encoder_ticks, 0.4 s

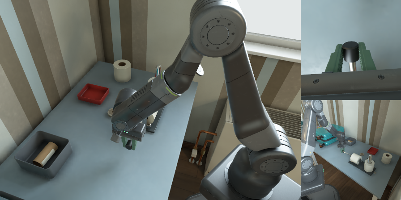R joints -41 40 99 0 41 101, 436 238 828, 0 0 -100, 86 51 0, 26. Torso joints 414. Camera 15 536 1530, 54 -51 -67, -66 -75 4
1583,2503,3172,2044,2516,3194,26,414

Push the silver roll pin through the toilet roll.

1612,2503,3171,2045,2517,3159,14,414
